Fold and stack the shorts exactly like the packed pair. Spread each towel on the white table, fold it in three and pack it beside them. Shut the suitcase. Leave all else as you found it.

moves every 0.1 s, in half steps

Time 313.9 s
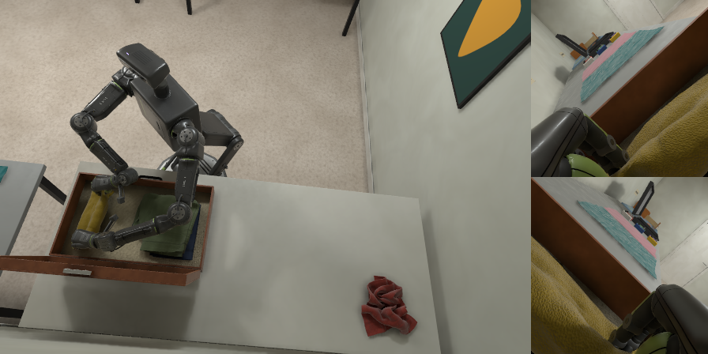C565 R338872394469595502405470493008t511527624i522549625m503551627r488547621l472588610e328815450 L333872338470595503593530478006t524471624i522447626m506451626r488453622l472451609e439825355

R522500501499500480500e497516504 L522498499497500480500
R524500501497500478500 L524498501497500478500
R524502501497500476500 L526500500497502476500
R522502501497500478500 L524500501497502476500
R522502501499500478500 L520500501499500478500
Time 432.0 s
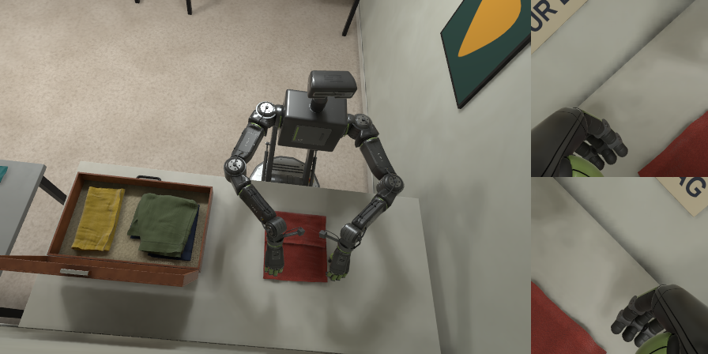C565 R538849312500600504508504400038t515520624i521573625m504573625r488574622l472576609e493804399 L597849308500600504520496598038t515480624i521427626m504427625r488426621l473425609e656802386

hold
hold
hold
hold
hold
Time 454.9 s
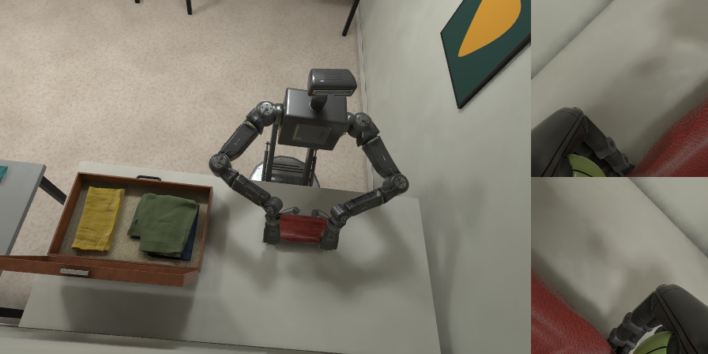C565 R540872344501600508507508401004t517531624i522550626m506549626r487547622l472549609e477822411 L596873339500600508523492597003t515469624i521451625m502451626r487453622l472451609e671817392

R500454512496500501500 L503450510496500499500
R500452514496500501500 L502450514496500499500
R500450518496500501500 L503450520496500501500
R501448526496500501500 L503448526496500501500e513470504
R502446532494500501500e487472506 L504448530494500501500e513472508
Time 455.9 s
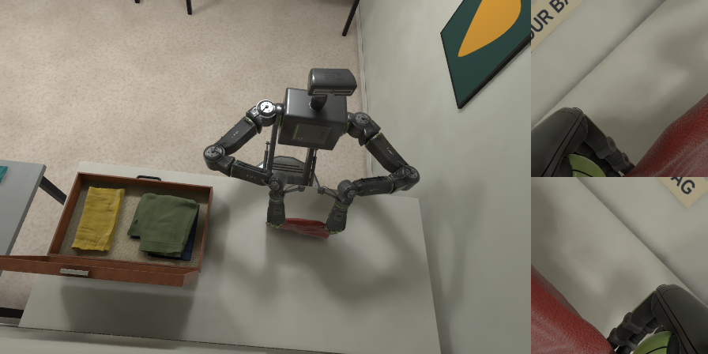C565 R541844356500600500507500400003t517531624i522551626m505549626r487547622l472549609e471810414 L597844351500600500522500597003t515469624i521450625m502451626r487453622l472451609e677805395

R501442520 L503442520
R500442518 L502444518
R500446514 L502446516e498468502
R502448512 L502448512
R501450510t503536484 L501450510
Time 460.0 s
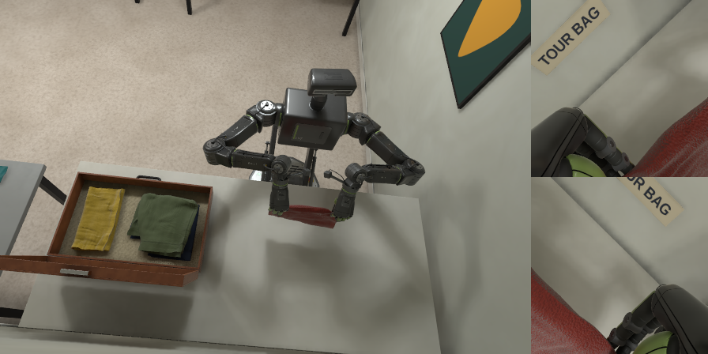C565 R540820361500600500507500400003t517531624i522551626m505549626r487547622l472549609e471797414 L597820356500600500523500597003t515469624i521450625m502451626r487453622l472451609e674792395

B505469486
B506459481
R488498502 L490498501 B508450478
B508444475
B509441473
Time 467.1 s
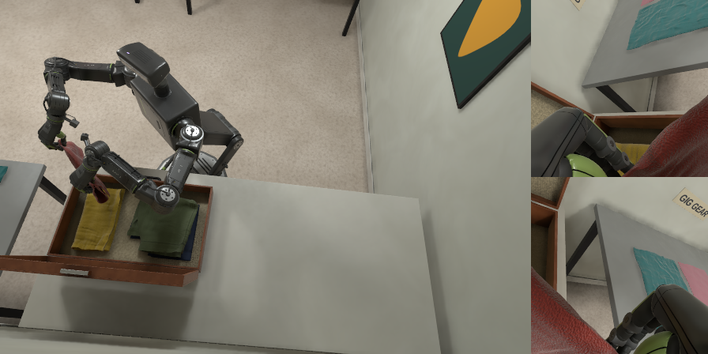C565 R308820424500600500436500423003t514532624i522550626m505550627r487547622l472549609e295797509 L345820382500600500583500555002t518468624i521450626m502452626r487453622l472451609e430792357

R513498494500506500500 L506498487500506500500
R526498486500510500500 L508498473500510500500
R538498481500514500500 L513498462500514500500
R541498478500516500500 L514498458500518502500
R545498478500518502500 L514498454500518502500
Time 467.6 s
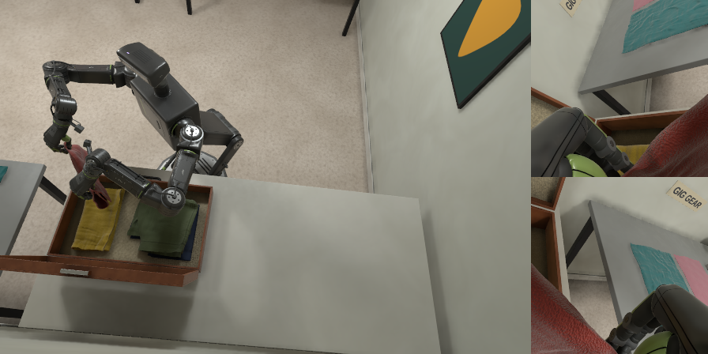C565 R315820420500600500429500430003t514532624i522550626m505550627r487547622l472549609e296795501 L347820374500600500589500546002t518468624i521450626m502452626r487453622l472451609e436795355

R547498475500520502500e519468445 L512500454500520500500
R551500473500522500500e525450446 L514500452498522500500
R555500470500522500500e531440447 L514500452498524502500
R557500470500524500500e539438444 L514500452500524502500
R556502468498526500500e547438443 L516502451500524500500
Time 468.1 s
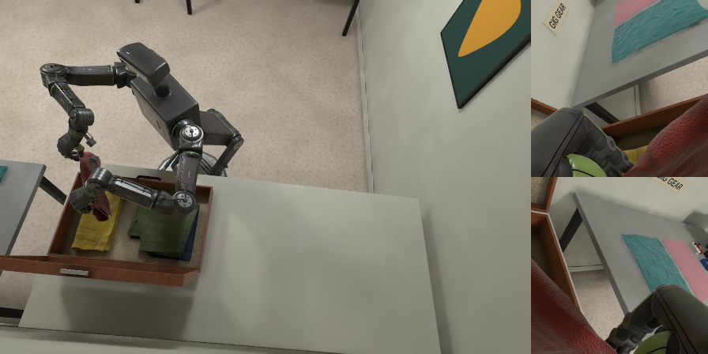C565 R329821412500600501416500446003t513532624i522550626m505550627r487547622l472549609e304782486 L351821361500600500596500527002t518468624i521449626m502452626r487453622l472451609e445799354

R556502468498526500500e555440442 L514502452498526500500
R556504468500524500500e561446441 L514504454498526500500
R556506468500524500500e563460441 L513506458500524500500
R557510470500524500500e563468443 L513508460500524502500
R553512473500522500500e559482446 L511512462498522500500
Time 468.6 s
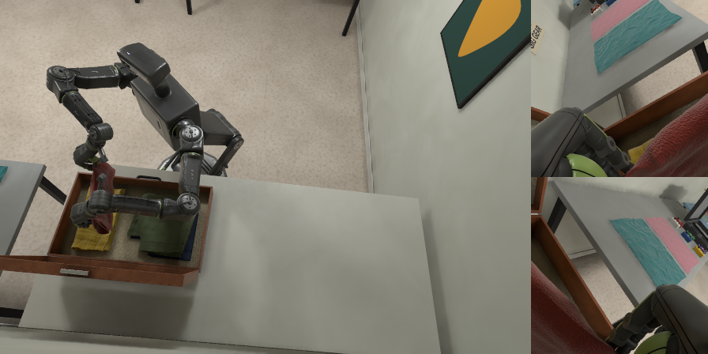C565 R345823402500600501405500467003t512532624i522550626m505550627r487548622l472549609e321769470 L354824347500600501600500504002t519468624i521449626m502452626r487453622l472451609e448802354

R551512473498520500500e551506443 L510512466498522500500
R549516473498520500500e545522445 L508516471500520500500
R545516476500518498500e546520449 L506514473500518500500
R541516478500516498500 L507514477498518500500
R538514481498516500500 L508512481498516500500
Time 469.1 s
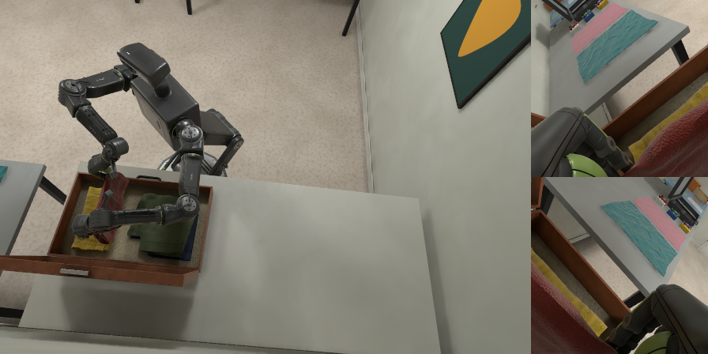C565 R357828394500600500401500485003t512532624i522550626m505550627r487548622l472549609e333772456 L357828339500600500599500485002t520468624i521449626m502452626r487453622l472451609e447805354

R532512486500514500500 L506512485498514500500
R527508488500510500500 L504508487500512500500
R515504494498506500500 L503504494500506500500
hold
hold
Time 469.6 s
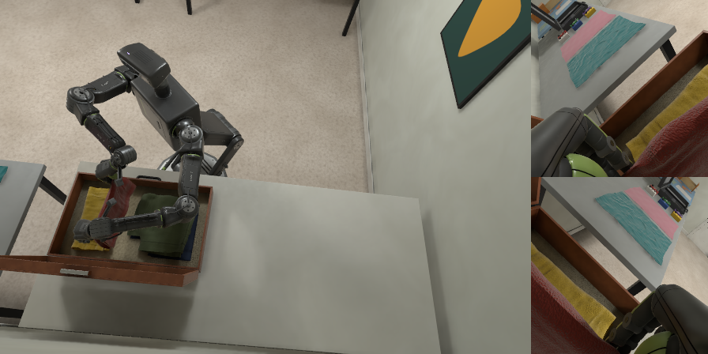C565 R363830391500600500400500493003t512532624i522550626m505550627r487548622l472549609e340774451 L358831335500600500597500477002t520467624i521449626m502452626r487453622l472451609e446806354

hold
R501498504
hold
hold
hold
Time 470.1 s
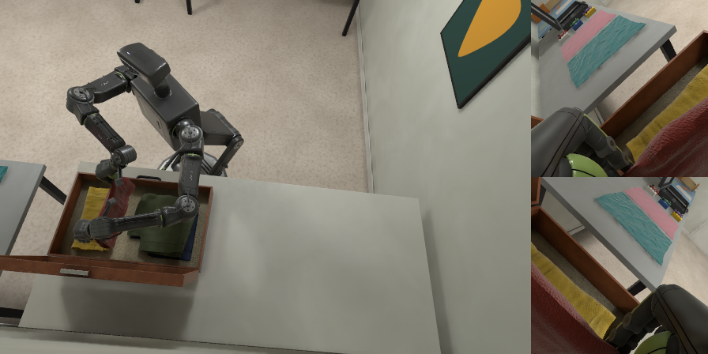C565 R363831391500600500400500493003t512532624i522550626m505550627r487548622l472549609e340774451 L358831335500600500597500477002t520467624i521449626m502452626r487453622l472451609e446806354

hold
hold
hold
hold
hold
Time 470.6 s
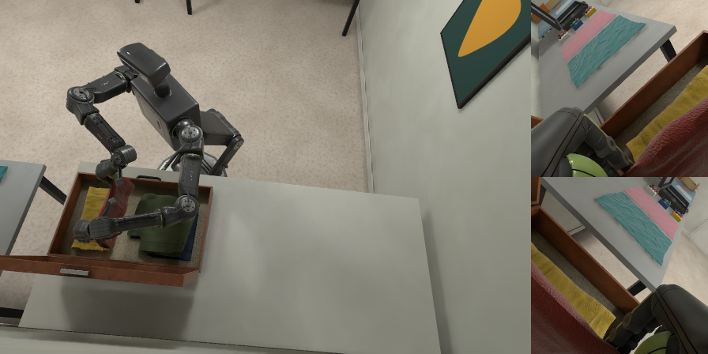C565 R363831391500600500400500493003t512532624i522550626m505550627r487548622l472549609e340774451 L358831335500600500597500478002t520467624i521449626m502452626r487453622l472451609e446806354

hold
hold
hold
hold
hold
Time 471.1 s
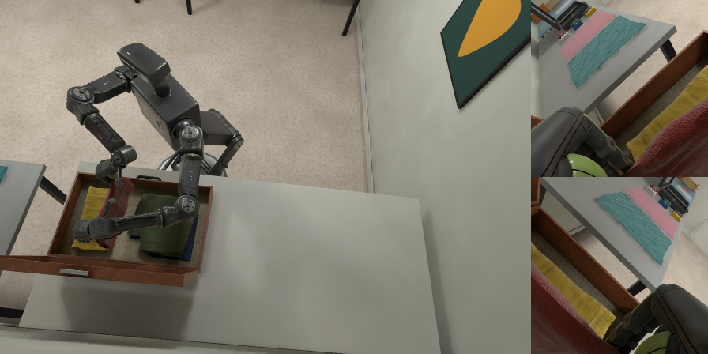C565 R363830391500600500400500493003t512532624i522550626m505550627r487548622l472549609e340774451 L358831335500600500597500478002t520467624i521449626m502452626r487453622l472451609e446806354

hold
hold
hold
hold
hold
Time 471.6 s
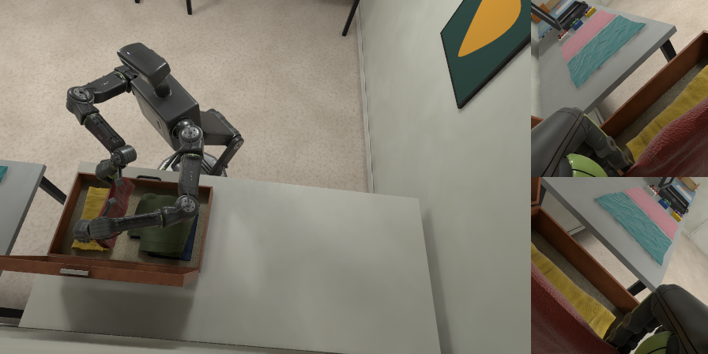C565 R363830391500600500400500493003t512532624i522550626m505550627r487548622l472549609e340774451 L358831335500600500597500477002t520467624i521449626m502452626r487453622l472451609e446806354

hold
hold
R491500505 L490500503
R480504505 L480504505
R474508505 L476506505
R476510505 L476508503
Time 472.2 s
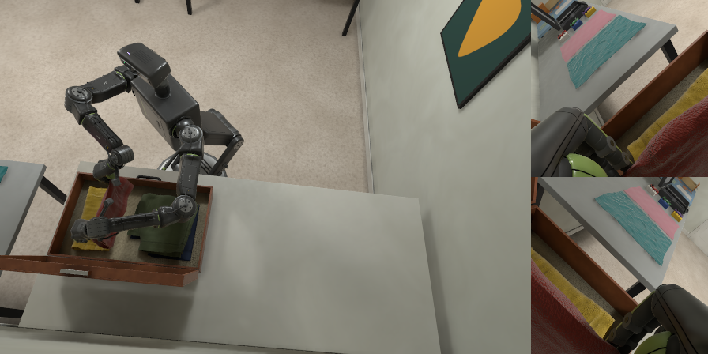C565 R359832391500600500400500493003t512532624i522550626m505550627r487548622l472549609e337775452 L355832336500600500597500477002t520467624i521449626m502452626r487453622l472451609e443806354

R478512505 L478512505
R481516507 L482516504
R485520506 L484522504
R488526504 L486526504
R484528504500500498500e481536496 L484528504500500498500
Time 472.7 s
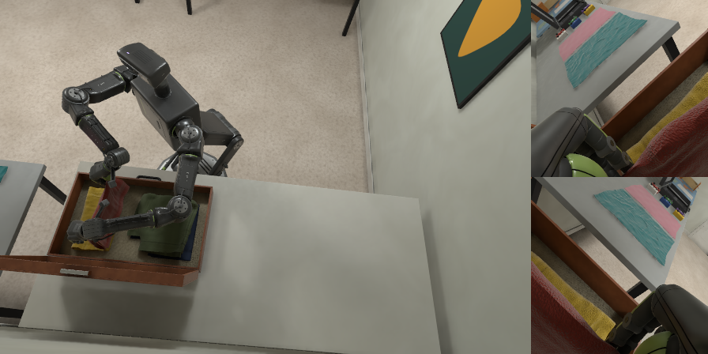C565 R355838392500600500400500493003t512532624i522550626m505550627r487548622l472549609e334778453 L350838336500600500597500477002t520467624i521449626m502452626r487453622l472451609e439809354

R480526505 L480526505
R473524508499500496500 L473524506499500496500
R467522508499500494500 L466522505497500494500
R467524507e471532512 L467524507e461498507
R469526506499500496500e473542508 L469524506500500498500
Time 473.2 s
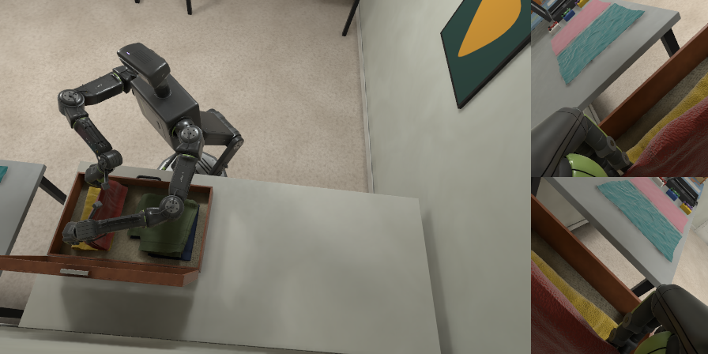C565 R347845392503600500400503493003t512532624i522550626m505550627r487548622l472549609e326786455 L342845337504600500597496477002t520467624i521449626m502453626r487453622l472451609e431810355

R473530506e475536509 L472526504500500498500
R473530506499502496500e479530509 L473530506499500496500
R473530506e479532511 L473530506t500464483
R471530506500500498500 L473530506498500498500
R474530505 L474528505498500498500
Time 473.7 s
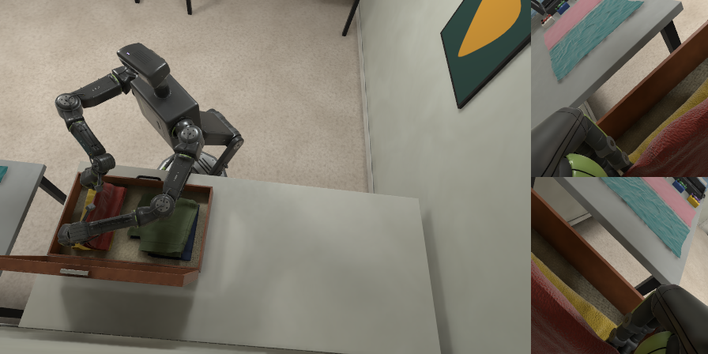C565 R339854393506600500400506493003t512532624i522550626m505550627r487548622l472549609e320794458 L334854337506600500597494478001t520467624i521449626m502453626r487453622l472451609e423812357

R474528505 L474528505
R476528505 L476528505
R477528507 L478528505
R478526505 L478526505
R480524505 L478524503
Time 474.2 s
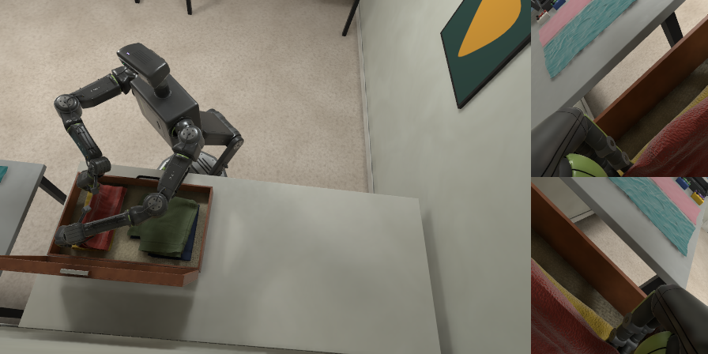C565 R333862394506600500400506493003t512532624i522550626m505550627r487548622l472549609e317799460 L328862338507600500597493477001t520467624i521449626m502453626r487453622l472451609e416816360

R481524507 L482524502500500502500
R482524504500500502500 L484522504
R486520504 L486520504499500504500
R491518505501500504500 L487518506
R489516506 L490516503501500504500
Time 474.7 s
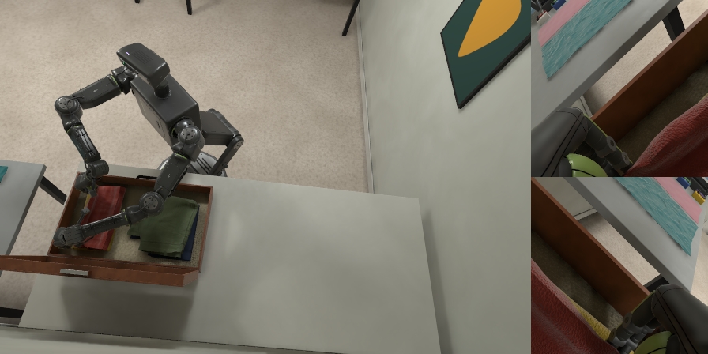C565 R328869394505600500400505493003t512532624i522550626m505550627r487548622l472549609e315803461 L323869338505600500597495477001t520467624i521449626m502453626r487453622l472451609e411819363

R490514503498500502500 L492512503
R494508503 L494506503
hold
hold
hold
Rt507535485i496479489l500501500 Lt500465484m503510494
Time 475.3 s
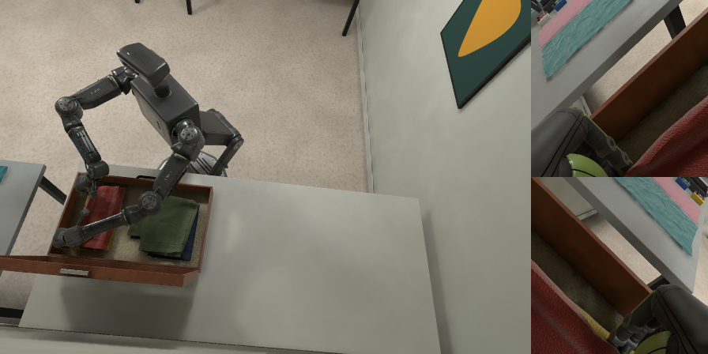C565 R327871394504600500400504493003t512532624i522550626m505550627r487548622l472549609e315804462 L322871339504600500597497477002t520467624i521449626m502453626r487453622l472451609e410820364

Rt506526490i498487494m500494495r500505500l499505501 Lt498474490i498513494m502504497r500496500l499495501
Rt504507498i499505499m499508498r500510500l498513501 Lt496493497i500497498m501490499r499486500l499487501
Rt503494500i498516500m499515498r500518500l500519501 Lt495506500i500486500m500484500r499480500l500481500
Rt502491501i498517500m499513499r501513500l501514500 Lt495509500i501485500m501483499r500484500
Rt502490501i497514499m500512499r501508499l501507499 Lt495510501i501487499m501486499r501491500l501493499
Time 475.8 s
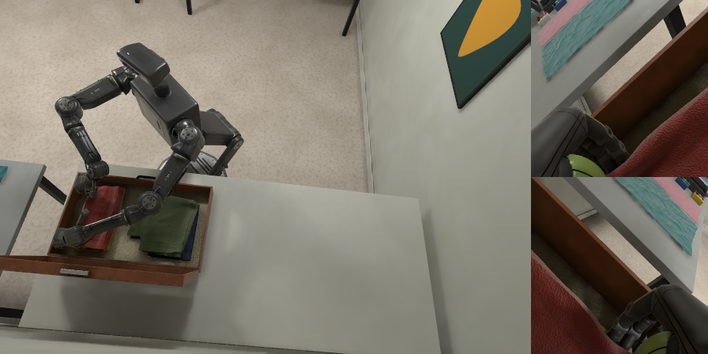C565 R327871394504600500400504493021t515529624i522564626m504564625r487564622l472567610e315804462 L322871338504600500597497477019t516471624i521436626m503437626r487434622l472434610e410820364

Rt501495500i498506499m500505500r500505499l501504499 Li500495499m501494499l501495500
Rt500499500i499500500 Lt500502500i500500499m500499500
Rm500499500 Lt501499500
Rt500502500i501501500m501500500r500497500l500497500 L503498504i500501500
Rt500507499i500499499m500499500
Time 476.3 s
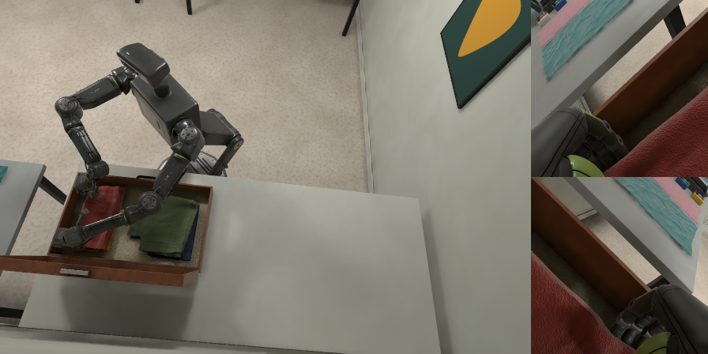C565 R327871394504600500400504493029t515525624i521569625m504569625r487568621l472570609e315804462 L322871338503600500597497477029t515475624i521431625m504431625r488431622l473429610e410820364

Rt500509498i500497499m500498499
hold
Ri500499500m500499500l500499500
Rt500500501r500499500
Rt500498501i500501500
Rl500499500
Rr500499500
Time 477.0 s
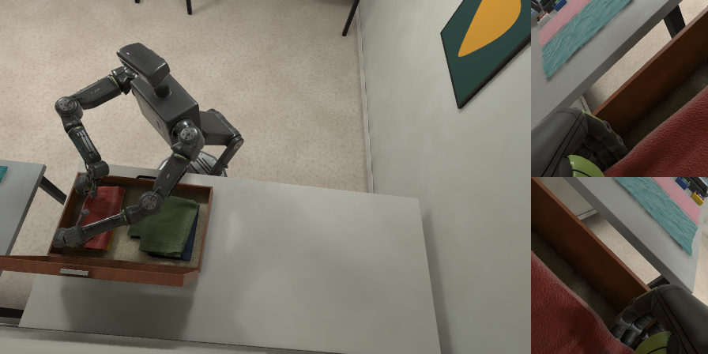C565 R327871394504600500400503493022t515531623i521568625m504567625r488564621l472566609e315804462 L322871338503600500597497477028t515475624i521431625m504431625r488431622l473429610e410820364

Rt500498500l500499500
hold
Rt500498501i500501501
R501498504 L501496504
L501496506
Rr500499500l500499500
R501498504i500499500m500499500
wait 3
R498488502500500502500r500499500 L500488502498500502500
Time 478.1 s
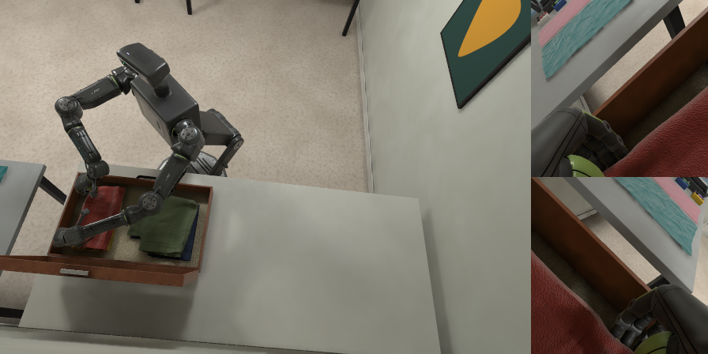C565 R327871395504600500400503493023t515529624i521568626m504566625r488563621l472564609e315804462 L322871339503600500597497477028t515475624i521431625m504431625r488431622l473429610e410820364

R498478502 L498476502
R499470504500500502500e502476500 L498468502500500502500
R499466504501500504500e502478500 L499464504501500504500
R499462504501500504500t500496500m500502500r500507500l500506500e502482500 L500460502
R501458504e502476502 L502458502498500502500
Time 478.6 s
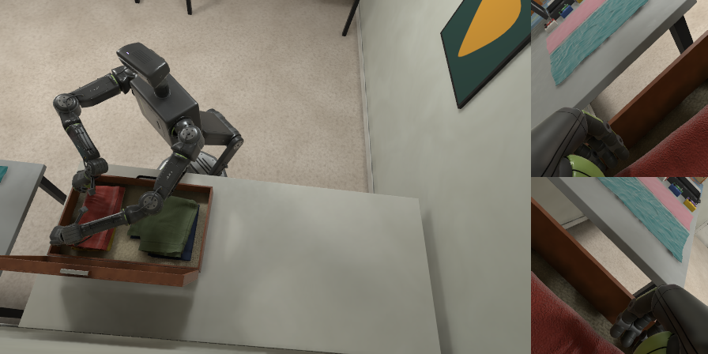C565 R326864395501600500400501493024t515528624i521568626m504567625r488563621l472566609e315799462 L321863338501600500597499477028t515475624i521431625m504431625r488431622l473429610e411817362

R501456506500500502500 L502456502500500502500
R503452506 L504450501
R505450507 L504448503e500470498
R505450507 L505448505
R505450509 L507450505
